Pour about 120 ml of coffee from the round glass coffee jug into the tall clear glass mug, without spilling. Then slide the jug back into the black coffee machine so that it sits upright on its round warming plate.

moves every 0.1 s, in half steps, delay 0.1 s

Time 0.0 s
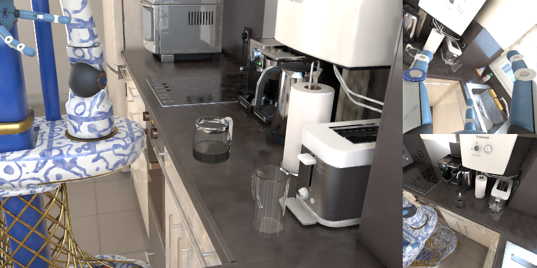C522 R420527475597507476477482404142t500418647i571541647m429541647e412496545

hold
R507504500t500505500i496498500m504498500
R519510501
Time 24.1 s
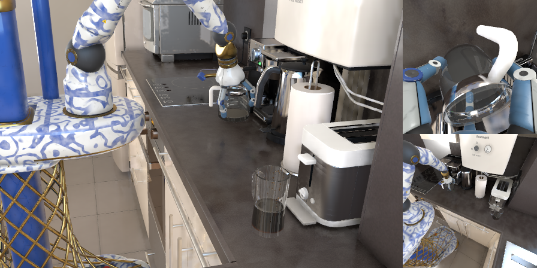C522 R532607582518595526557468576097t500440647i548527647m452527646e467495533

R518526523
R510518510
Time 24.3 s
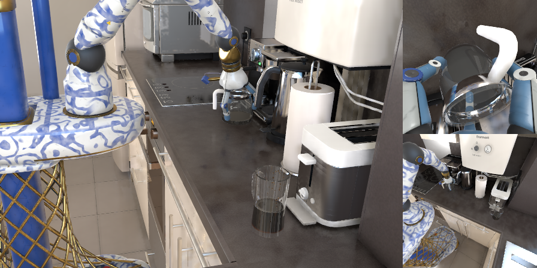C522 R534610584519595526557468576097t500440647i548527647m452527646e471498534

R504512505
R502506501
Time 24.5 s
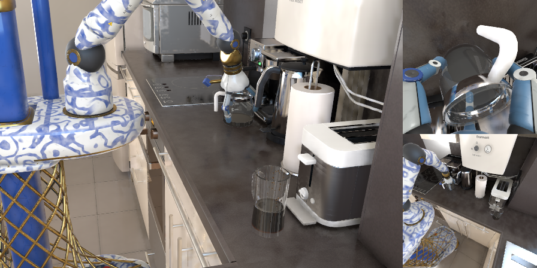C522 R534611585519595526557468576097t500440647i548527646m452527646e472498535

hold
hold
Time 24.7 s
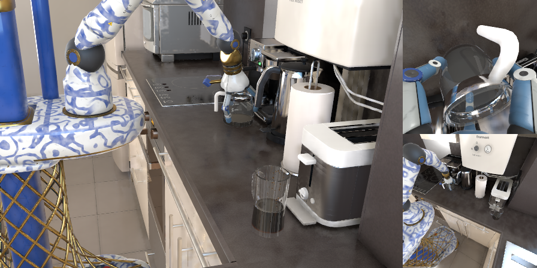C522 R534612585519595525557469576097t500440647i548527646m452527646e472498535

R500498500500500500500
hold
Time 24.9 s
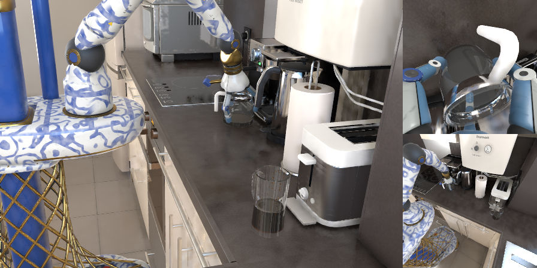C522 R534611585518595525557469576097t500440647i548527646m452527646e472498536

hold
hold
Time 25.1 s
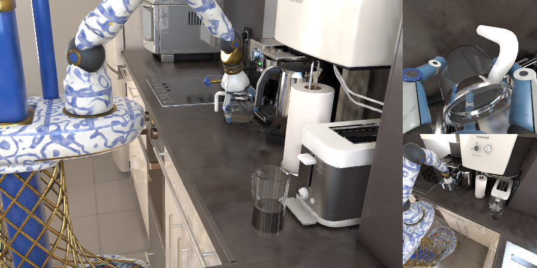C522 R534611585518595525557469576097t500440647i548527646m452527646e472498536

R500498500500500500500
hold
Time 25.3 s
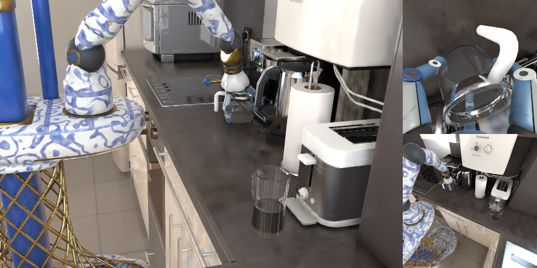C522 R534611585518595525557469576097t500440647i548527646m452527646e472498536

hold
hold
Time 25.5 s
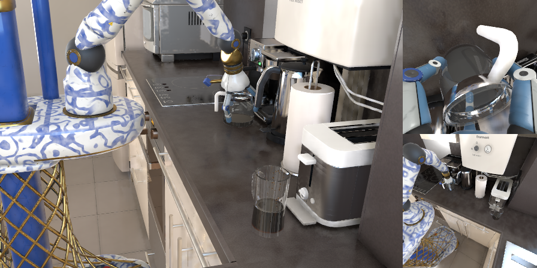C522 R534611585518595525557469576097t500440647i548527646m452527646e472498536

hold
Rt500519499i475486496m526486496
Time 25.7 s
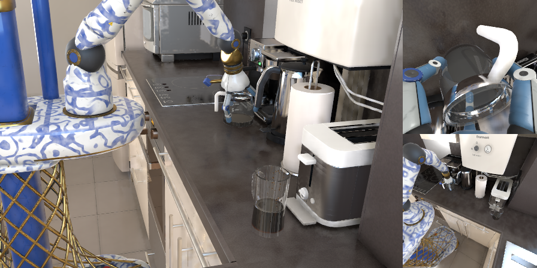C522 R534611585518595525557469576097t500440647i548527646m452527646e472498536

Rt500499500i500500501m500500501
Ri501500500m499500500
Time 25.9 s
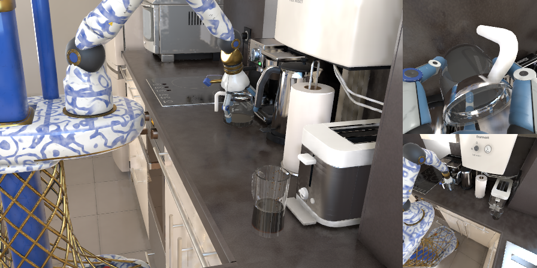C522 R534611585518595525557469576099t500439646i548527647m451528647e472498536

Rt500499500i501501500m499501500
R500500500t500499500i501501500m499501500
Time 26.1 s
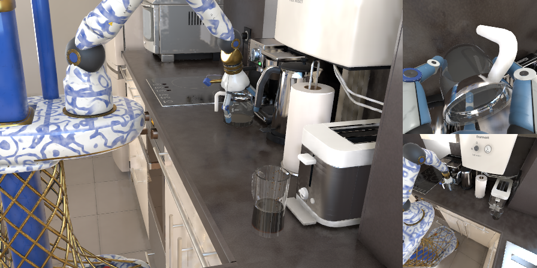C522 R534611585518595525557469576102t500438646i550528647m449528647e472498536

Rt500498500i501501500m499501500
Rt500498500i502501500m498501500
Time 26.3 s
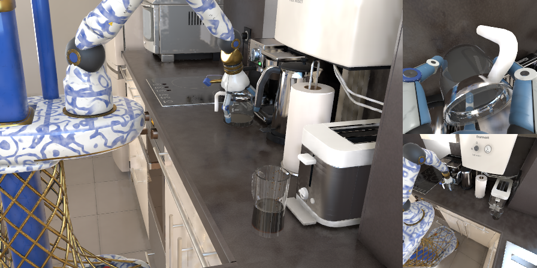C522 R534611585518595525557469576104t500437646i551528647m449529647e472498536

Rm499501500
R498502499501502498500t500497500i505503500m496503500
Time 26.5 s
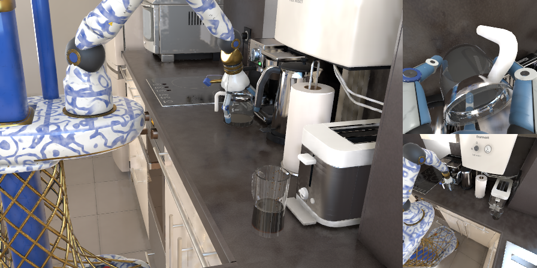C522 R534611585518595525557469576106t500436646i551529647m448529647e472498536

R498502499502506497500t500499500i504503500
R497500501502512497500
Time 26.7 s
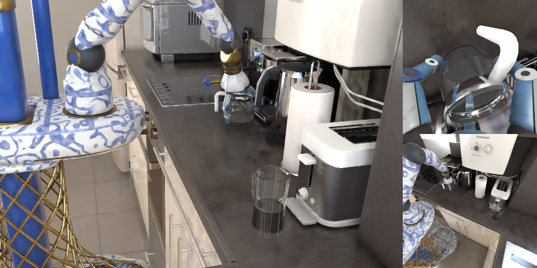C522 R534612584520595525558468575111t500434646i554530647m446531647e471498536

R496494502502518497500t500501500
R496490499503524495500t500501500
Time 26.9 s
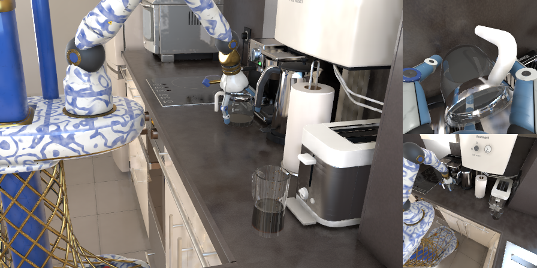C522 R534611585523594525562467571112t500435646i555531647m445532647e470496538

R494486498503530495500
R494484498503534495500
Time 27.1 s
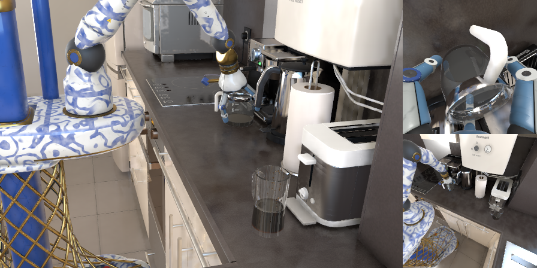C522 R534610584527593524569464563112t500435646i555531647m445532647e468494540

R494482501505536493500
R494482501505538493500
